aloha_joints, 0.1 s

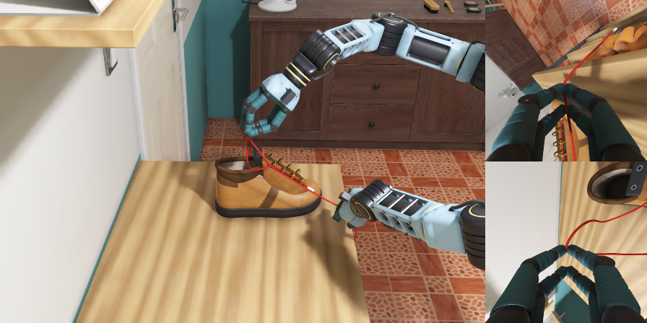R joints 104 35 -92 85 -110 63 53, 672 -128 299, 69 13 -71, -72 0 -70, 0, tips 18 -7 132, 19 9 132, -19 6 132, -19 -4 132. L joints 83 22 -109 95 -71 23 109, 434 -118 62, 1 -76 -66, 59 53 -61, 0, tips 18 3 132, 19 -8 132, -19 -5 132, -19 5 132. Torso joints 671. Base. Camera 789 982 875, -8 -86 -51, -100 9 0
[1.456, 0.390, -1.905, 1.659, -1.239, 0.407, 1.896, 0.00, 0.018, 0.003, 0.132, 0.019, -0.008, 0.132, -0.019, -0.005, 0.132, -0.019, 0.005, 0.132, 1.812, 0.616, -1.604, 1.490, -1.912, 1.102, 0.923, 0.00, 0.018, -0.007, 0.132, 0.019, 0.009, 0.132, -0.019, 0.006, 0.132, -0.019, -0.004, 0.132, 0.671, 0.000, 0.000, 0.000]

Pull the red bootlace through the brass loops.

[1.563, 0.427, -1.943, 1.772, -1.279, 0.377, 2.034, 0.00, 0.019, -0.015, 0.123, 0.019, 0.019, 0.117, -0.019, 0.020, 0.117, -0.019, -0.018, 0.118, 1.798, 0.594, -1.610, 1.453, -1.920, 1.089, 0.921, 0.00, 0.019, 0.013, 0.123, 0.019, -0.019, 0.118, -0.019, -0.018, 0.118, -0.019, 0.020, 0.117, 0.671, 0.000, 0.000, 0.000]
